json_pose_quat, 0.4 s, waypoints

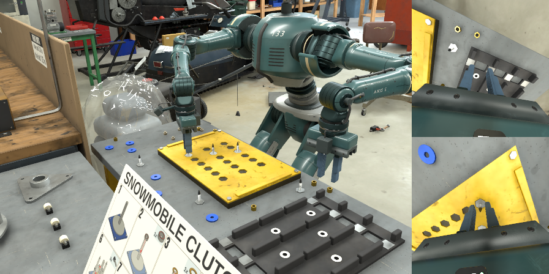R 510 62 51, 0 0 -100, -32 -95 0, 22. L 348 508 92, 1 -1 -100, -19 98 -1, 28. Base. Camera 1050 1072 585, -47 -78 -40, -84 54 -5
{"right": {"position": [0.510, 0.062, 0.051], "rotation": [0.001, -0.987, 0.161, -0.001], "gripper": 0.022}, "left": {"position": [0.348, 0.508, 0.092], "rotation": [0.004, -0.093, 0.996, -0.004], "gripper": 0.028}, "base": [0.000, 0.000, 0.000]}

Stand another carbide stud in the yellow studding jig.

{"right": {"position": [0.520, 0.015, 0.100], "rotation": [0.000, -0.996, 0.089, 0.000]}, "left": {"position": [0.348, 0.453, 0.072], "gripper": 0.024}}
